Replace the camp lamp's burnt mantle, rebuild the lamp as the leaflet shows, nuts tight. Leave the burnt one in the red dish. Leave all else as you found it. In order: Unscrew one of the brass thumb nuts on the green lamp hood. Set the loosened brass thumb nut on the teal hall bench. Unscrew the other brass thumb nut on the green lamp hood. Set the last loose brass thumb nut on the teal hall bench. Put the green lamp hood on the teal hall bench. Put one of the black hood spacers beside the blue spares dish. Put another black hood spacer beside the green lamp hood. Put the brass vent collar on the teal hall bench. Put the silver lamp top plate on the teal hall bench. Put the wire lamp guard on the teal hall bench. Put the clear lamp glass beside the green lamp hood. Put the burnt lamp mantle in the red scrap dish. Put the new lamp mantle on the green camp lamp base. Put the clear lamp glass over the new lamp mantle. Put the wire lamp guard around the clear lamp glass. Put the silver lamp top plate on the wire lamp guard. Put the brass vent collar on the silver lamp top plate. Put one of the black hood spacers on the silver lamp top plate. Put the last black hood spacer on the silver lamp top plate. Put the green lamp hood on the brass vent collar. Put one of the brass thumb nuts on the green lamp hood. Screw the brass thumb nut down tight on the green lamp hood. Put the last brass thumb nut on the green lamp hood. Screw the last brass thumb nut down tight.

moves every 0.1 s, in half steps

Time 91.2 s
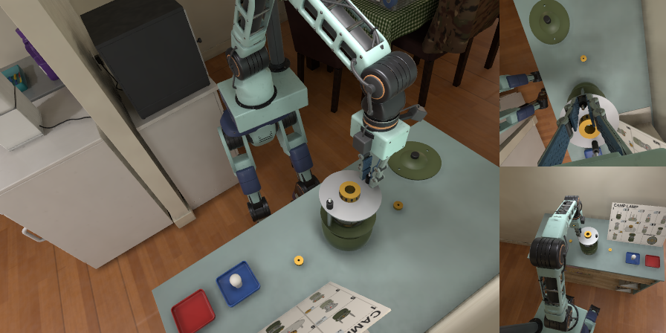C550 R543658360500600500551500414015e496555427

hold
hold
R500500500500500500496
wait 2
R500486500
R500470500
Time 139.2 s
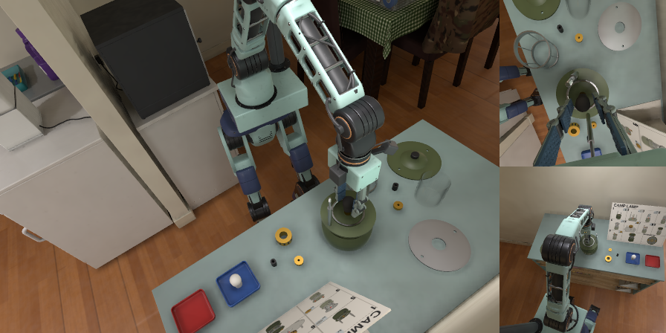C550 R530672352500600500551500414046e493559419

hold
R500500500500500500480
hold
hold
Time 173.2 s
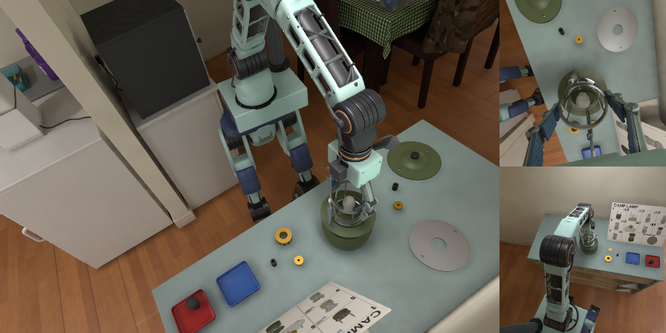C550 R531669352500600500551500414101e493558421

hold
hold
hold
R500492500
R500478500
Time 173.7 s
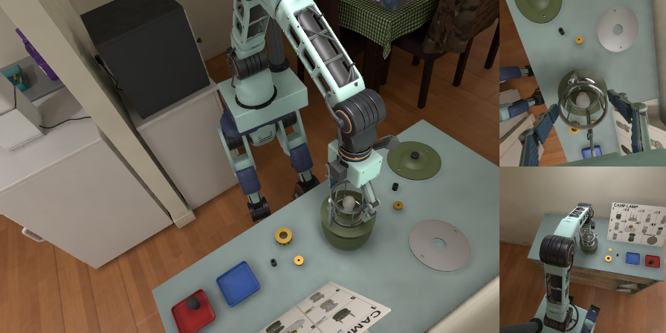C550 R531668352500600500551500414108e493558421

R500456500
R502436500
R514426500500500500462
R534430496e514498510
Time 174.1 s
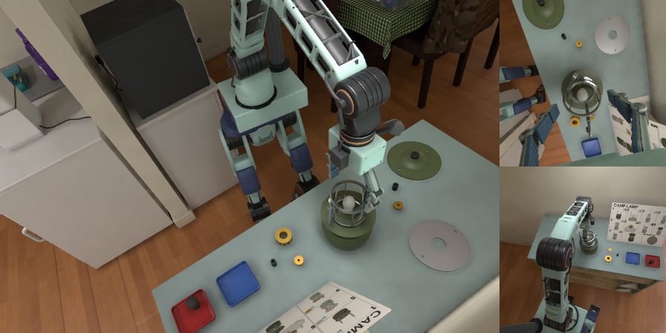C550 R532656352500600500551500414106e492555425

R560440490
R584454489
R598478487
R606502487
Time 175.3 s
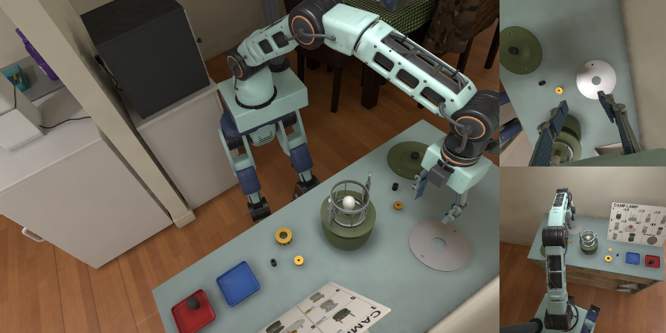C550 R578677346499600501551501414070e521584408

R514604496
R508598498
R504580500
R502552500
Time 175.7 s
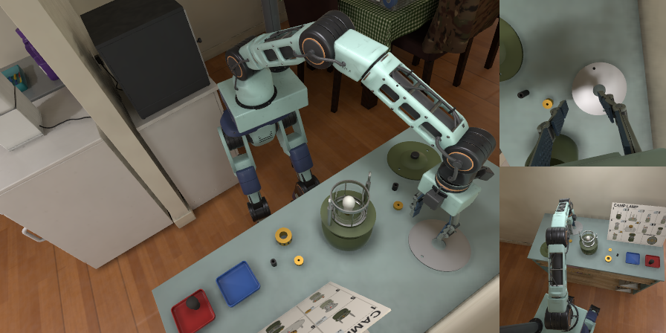C550 R580696346500600500551501414070e524593404

R502528500
hold
hold
hold
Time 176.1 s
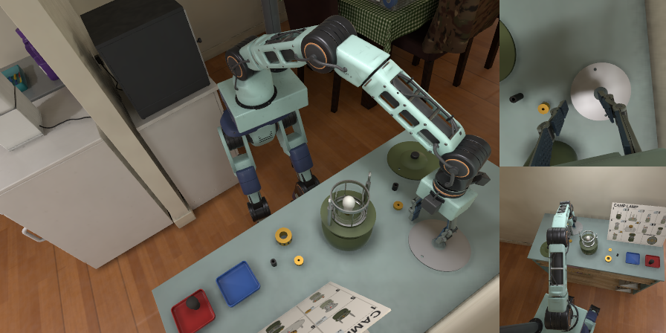C550 R581702346500600500551500414070e525595404

R500500500
R500504500
R500512500
R500518498
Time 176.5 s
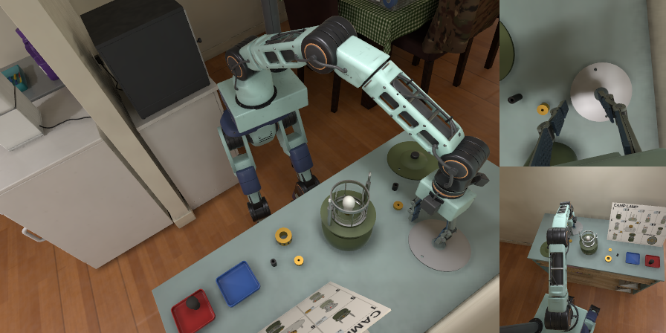C550 R581703346500600500551500414070e525595404

R500520498
R500518500
R500514502
hold
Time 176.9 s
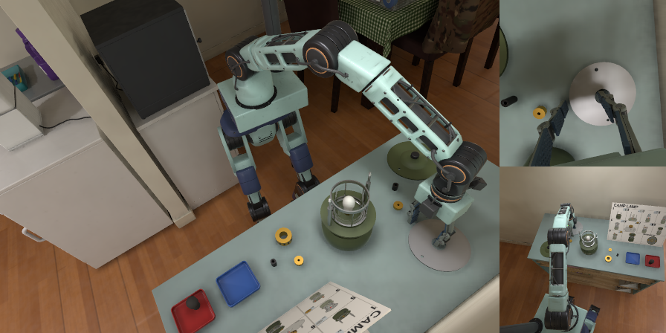C550 R581706346500600500551500414070e526597403

R500502500
R500502500500500500476
hold
hold
hold
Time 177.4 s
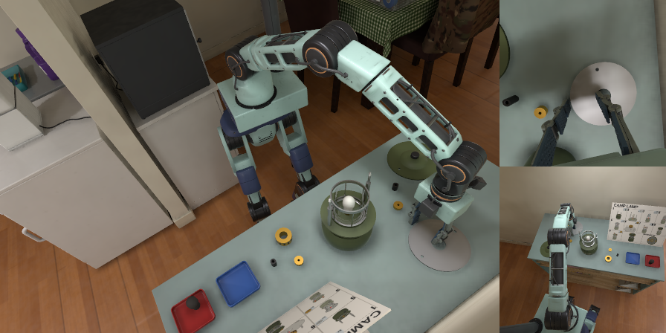C550 R580706346500600500552500414054e526597403

hold
hold
hold
hold
R500490498500500500490
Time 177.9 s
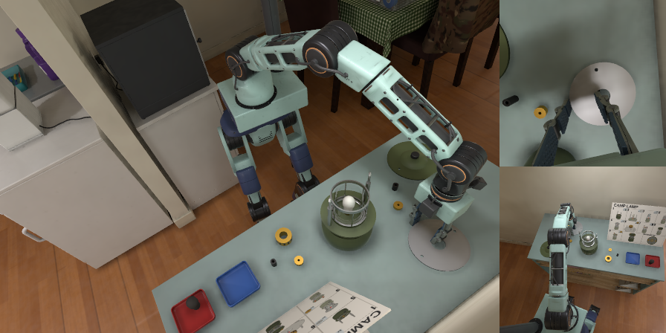C550 R581706346500600500551500414054e526597403

R500472498
R498440500
R496416502
R490402502e488450524
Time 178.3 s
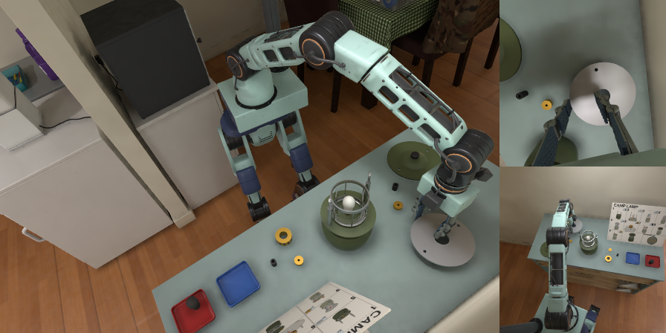C550 R580695346500600500552500414053e524591405

R486398504e484448526
R480396508
R472398508
R462402510
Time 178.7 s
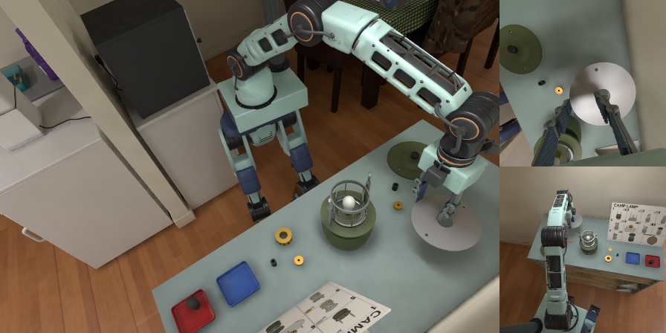C550 R576673347500600500552500414053e519580410

R454406514
R444412516500502500500
R436418520
R426430522
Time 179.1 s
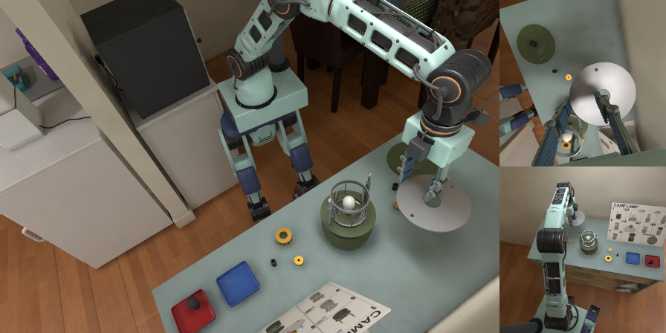C550 R564654350501600500551499414053e509567417

R418440526
R410454527
R406466527
R402482529
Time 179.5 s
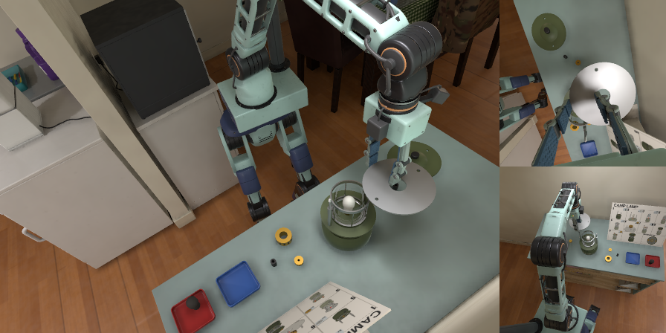C550 R545643356501600500551499414053e496555427

R402494529
R416508525
R434516520
R462520512
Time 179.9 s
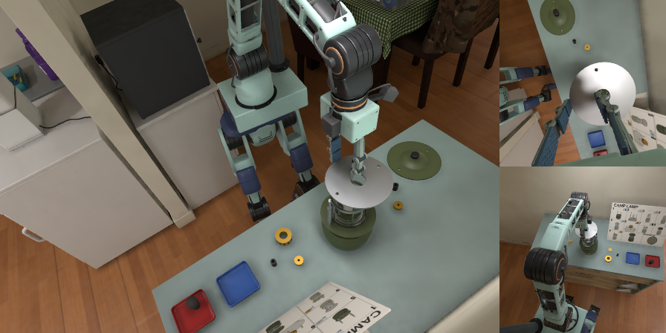C550 R527644361501600500551499414053e487549436

R484518506500502502500
R496510500
hold
hold
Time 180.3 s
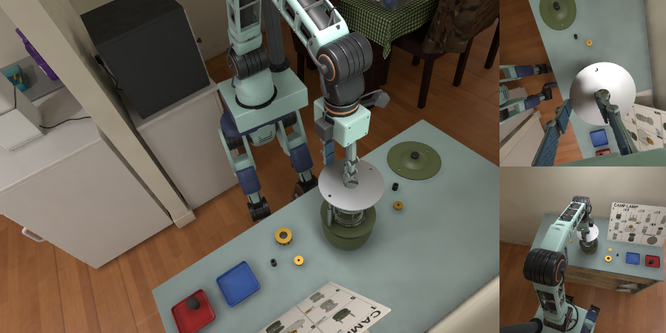C550 R525647362500600500550500414053e487549436

hold
R500504500
R500508500
R500510500
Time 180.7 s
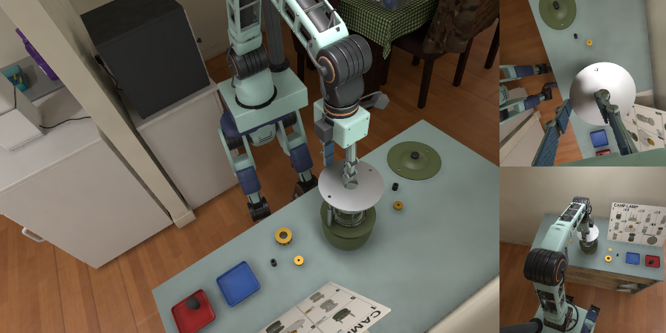C550 R525648362500600500550500414053e487549436

R500508500
R500506500
hold
hold
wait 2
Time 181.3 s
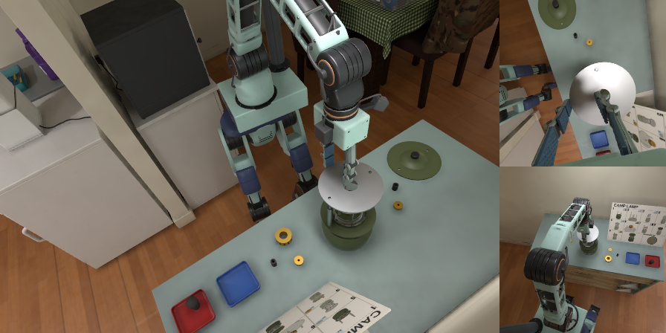C550 R525649362500600500550500414053e487549436

R500506500
R500538500
R500568500
R500552500
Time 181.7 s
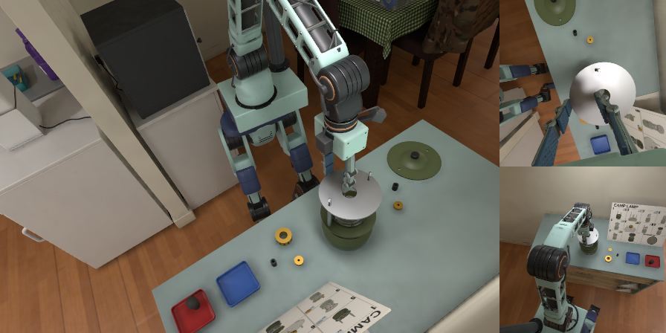C550 R525659362500600500550500414053e488551433

R500518500
hold
hold
R500500500500498500516
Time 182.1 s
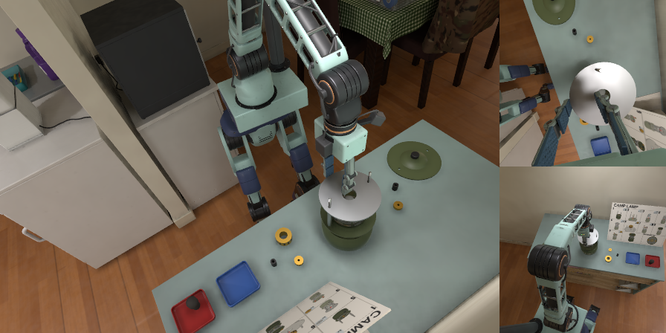C550 R525659362500600500550500414053e488551432

hold
R500500500500500500500
hold
R500498500
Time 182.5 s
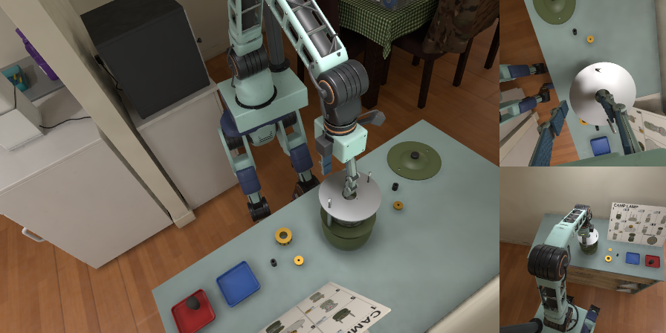C550 R525659362500600500551500414070e488551432

R500486500
R500472500
R498460500
R492456498500500500494
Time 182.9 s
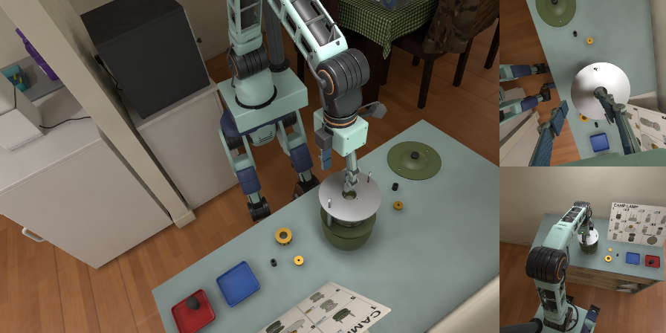C550 R525653362500600500551500414070e487550434

R472456490
R446462482
R422478476
R408494471
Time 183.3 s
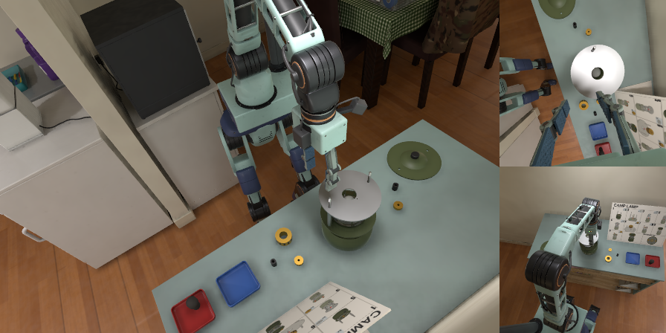C550 R512646357500600499551499414064e483549436

R408520469
R412542469
R424566476
R440580480
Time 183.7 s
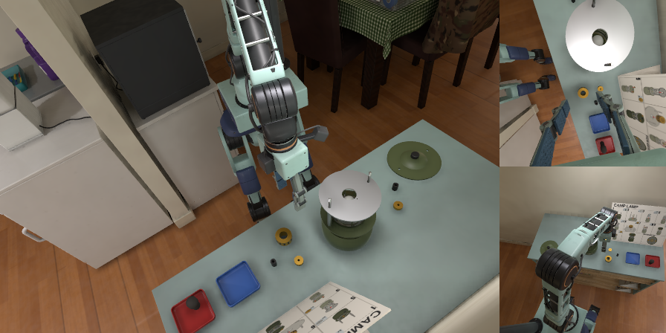C550 R496655352501600500551500414064e480550432

R454592484500500502500
R464600488e506526452
R474602492
R482602496
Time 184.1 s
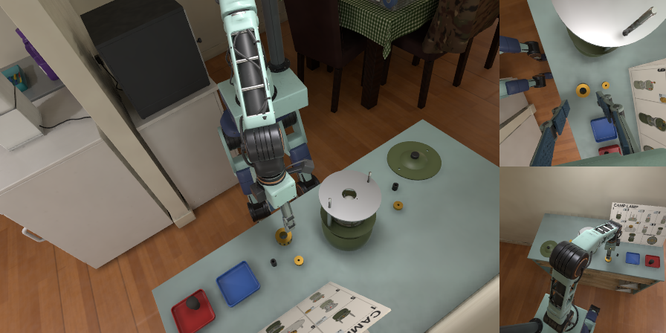C550 R487678349500600501551501414064e480556421

R490596496
R494586496
R498560498
R500536502
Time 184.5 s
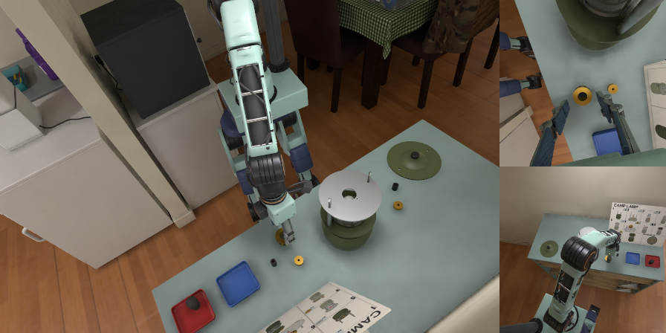C550 R486695348500600500551500414064e481562411

R500516502
hold
hold
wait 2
R500510498
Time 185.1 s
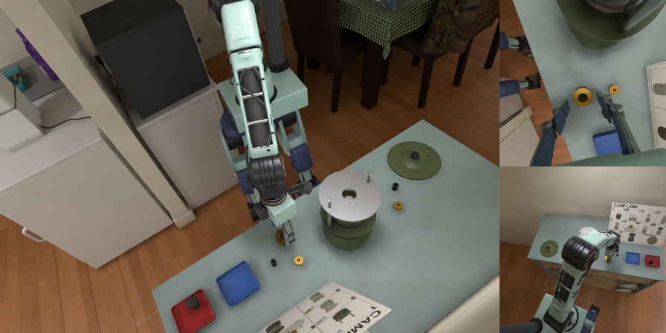C550 R486696348500600500550500414064e481563410

R502522498
R502530498
R500532500
R500526502
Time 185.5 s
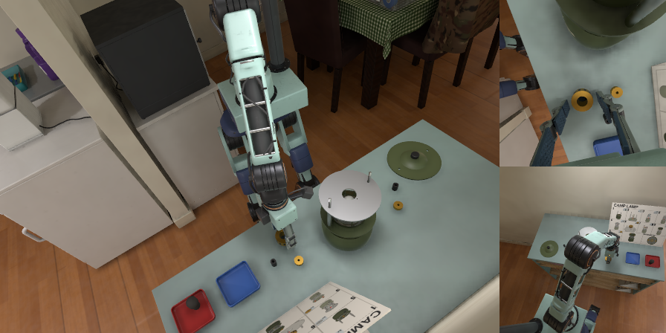C550 R486702348500600500550500414064e481566407

R500514500
hold
R500502500
R500500500500498500474
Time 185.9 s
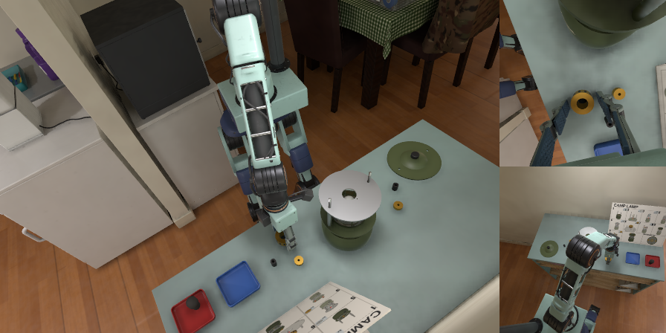C550 R486704348500600500551500414064e481567406

R500500500
hold
hold
hold
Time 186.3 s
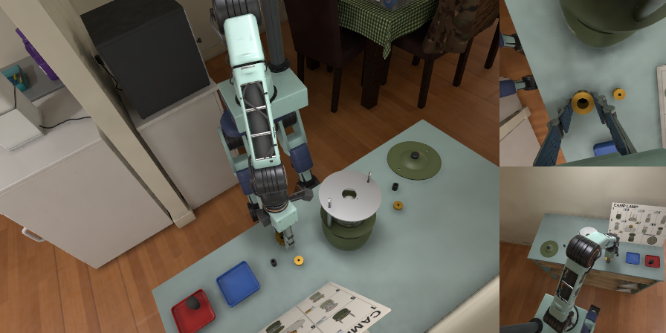C550 R486704348500600500551500414045e481567406

hold
hold
R500500500500500500490
hold
hold
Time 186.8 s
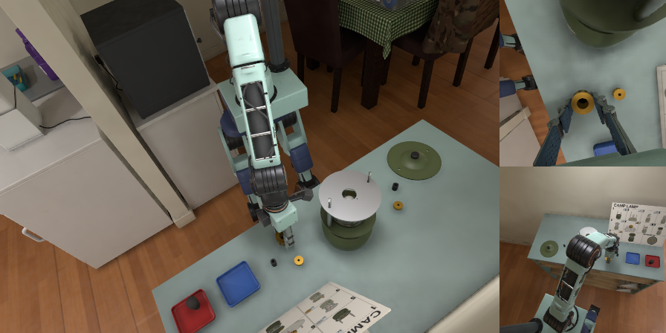C550 R486704348500600500551500414045e481567406

hold
hold
R500488500
R500470500
R500442500
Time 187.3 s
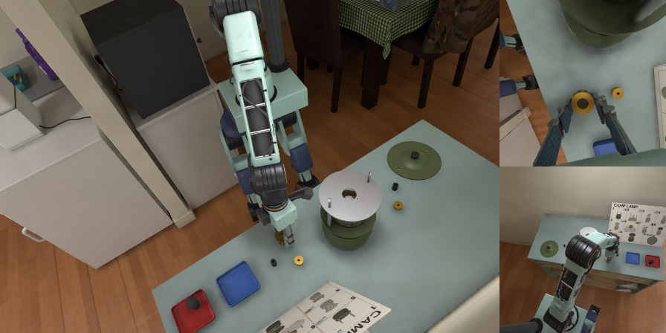C550 R486701348500600500551500414044e481565407

R502420500
R504404502e502462550
R508398502
R516398502
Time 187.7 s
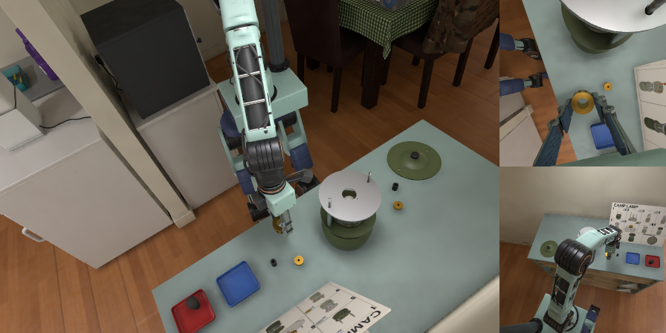C550 R487681348500600499551500414044e480557418

R520400502502502500500
R526402502
R534404502
R544408502
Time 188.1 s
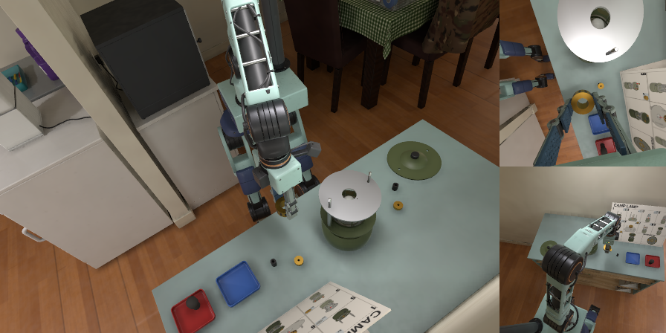C550 R492660349500600500551500414044e480552428

R554416504
R568424504500500500500
R580436504
R588458505
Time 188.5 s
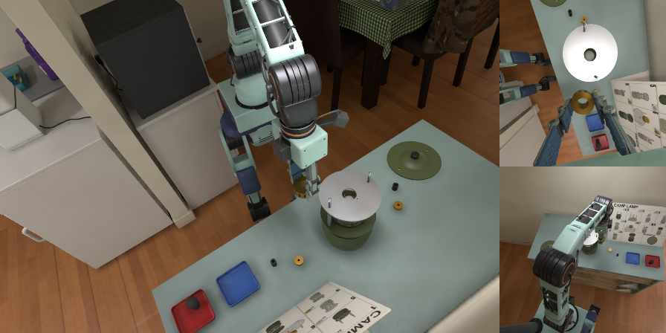C550 R506643350500600500551500414044e483550432

R590480507
R586506507
R578524504
R560542502
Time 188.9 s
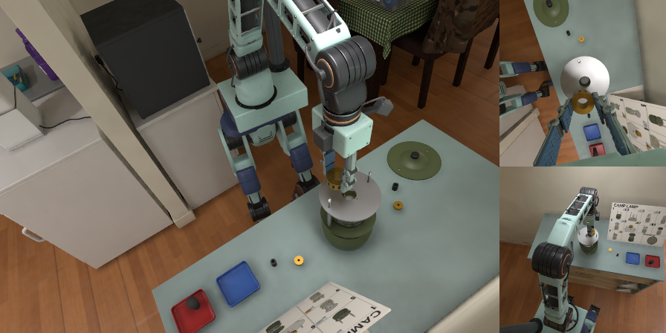C550 R523642351499600500551501414044e489553429

R540550502
R520542502
R506528500
R500512500
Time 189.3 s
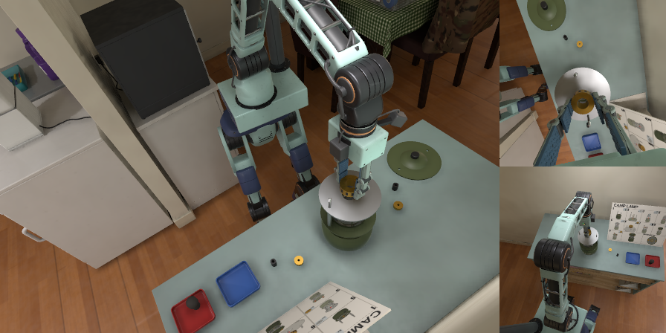C550 R530652352500600500551501414044e492555426

R500504500
hold
hold
R500506500
R498514502
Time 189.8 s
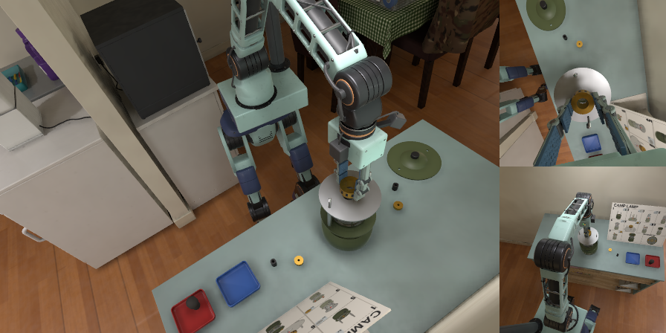C550 R530653352500600500551500414044e492555426

R498520502
R500518500
R500514500
R500510500
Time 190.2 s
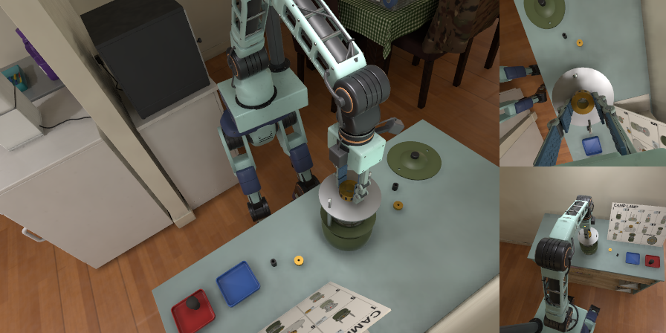C550 R530657352500600500551501414044e492555425

R500506500
hold
R500502500
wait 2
R500502500500500500519
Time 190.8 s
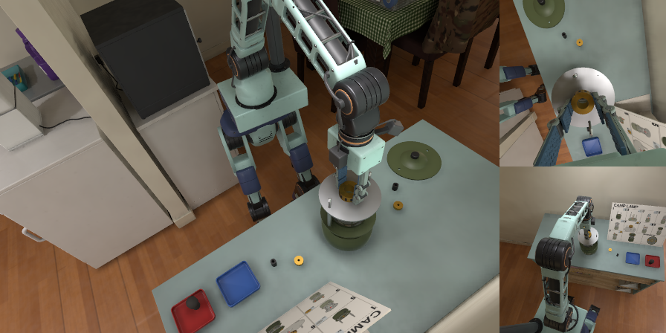C550 R530658352500600500551500414044e492555425

hold
hold
hold
hold
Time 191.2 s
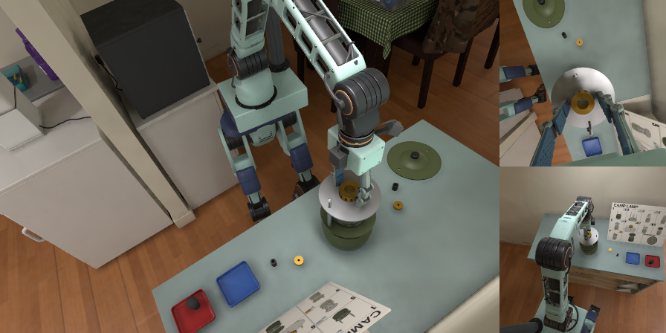C550 R530658352500600500551500414064e492555425

hold
R500492500
R500480500
R500468500
R502460500
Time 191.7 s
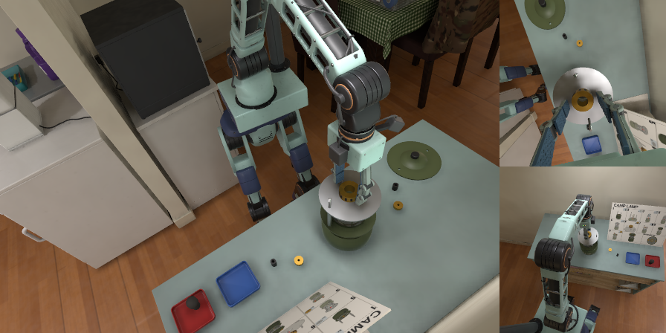C550 R530654352500600500551500414064e492555426

R512460508500500500466
R532464522
R554472538
R572482552
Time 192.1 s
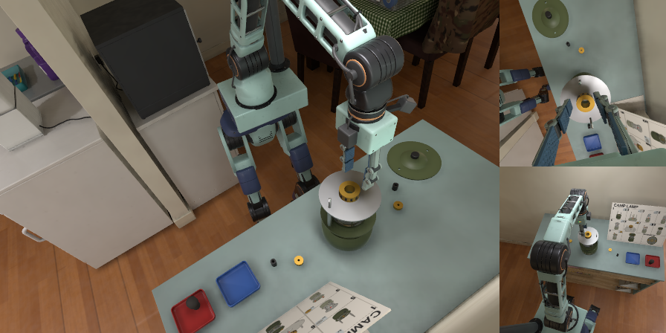C550 R537646357500600500551500414045e492553430

R580498558
R582514558
R580532556e534504512
R576548552500500498500
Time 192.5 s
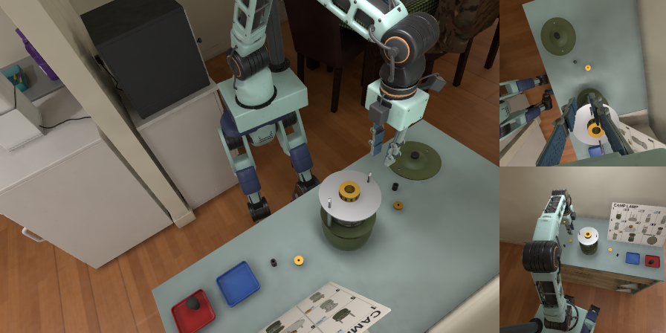C550 R554649369499600500551500414030e498553433

R566564546
R554576538
R546584532
R538592526
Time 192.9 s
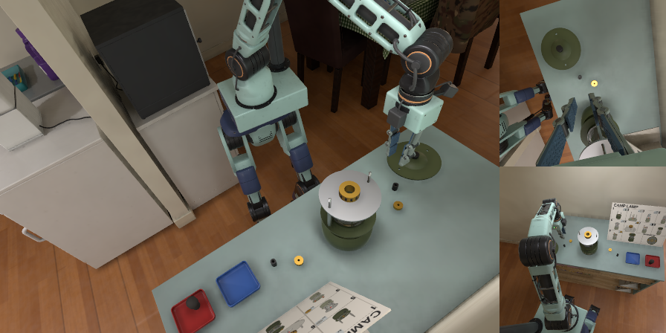C550 R566665378499600500551500414030e506557431

R528598518
R520600514
R514594508
R508586506
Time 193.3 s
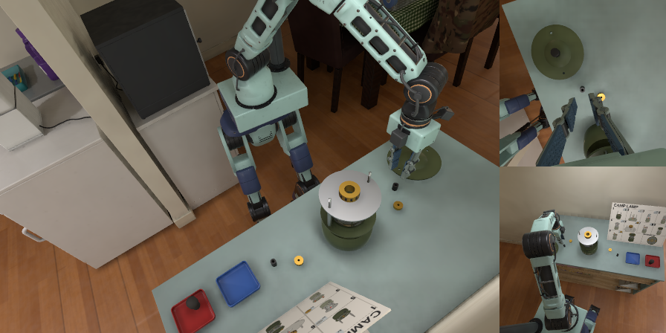C550 R571686382499600500550501414030e514564426

R504568502
R502546500
R500524500
hold
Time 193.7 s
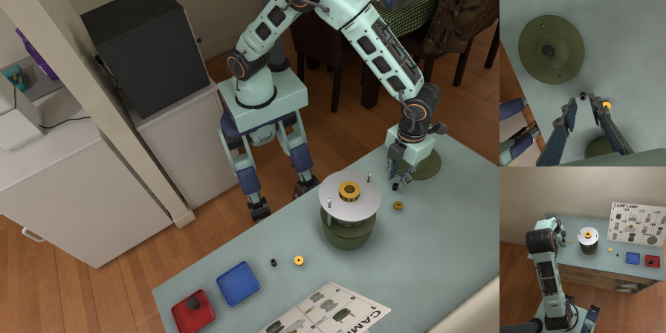C550 R571697382500600500550500414030e518569422

hold
hold
R500500500
R500502500
R500512500
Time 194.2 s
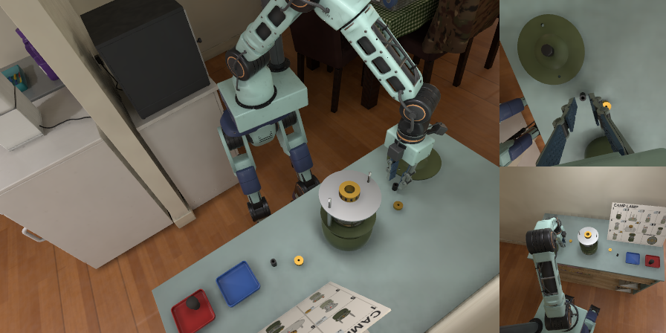C550 R571697382500600500550500414030e518569422

R500524500
R502532500
R502534500
R500526500
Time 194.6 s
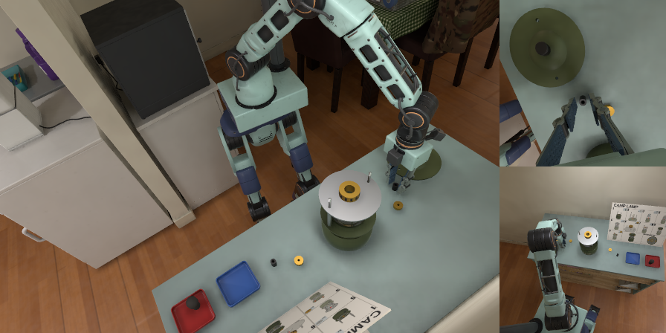C550 R571704382500600500550500414030e521572420

R500514500
R500506500
hold
hold
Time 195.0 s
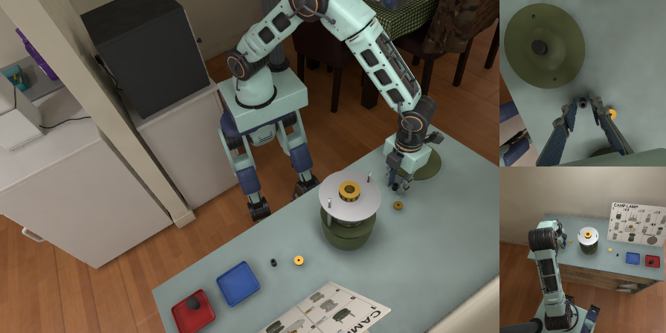C550 R571706382500600500550500414030e521573420

R498500500500500500482
hold
hold
hold
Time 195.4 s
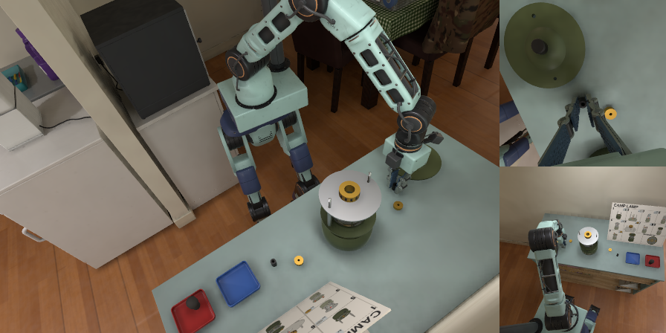C550 R571706382500600500550500414016e521573420

hold
hold
R500484500500500500496
R500466500
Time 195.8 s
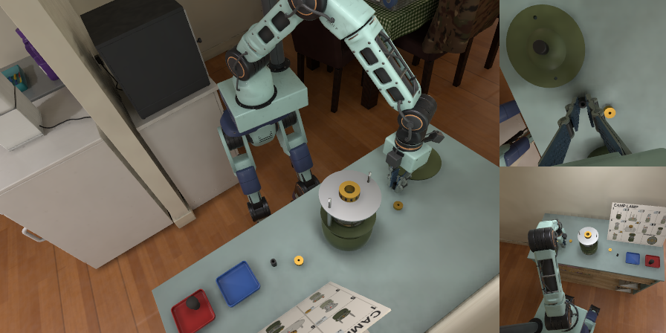C550 R571703382500600500550500414015e521572420

R500440500e482472524
R498418498e474462530
R492400496
R486396492
